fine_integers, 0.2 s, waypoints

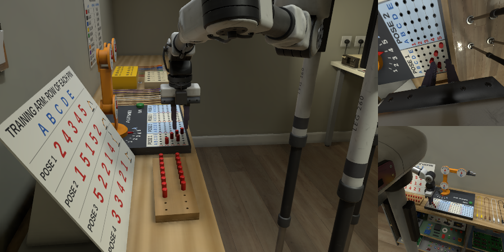R 534 -80 72, -1 -1 -100, -100 0 1, 23. Camera 610 815 430, -11 -92 -37, -99 11 1
53376,-8003,7241,22156,-22121,56,2265

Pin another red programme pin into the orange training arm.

54443,-2732,7270,22197,-22154,161,2265
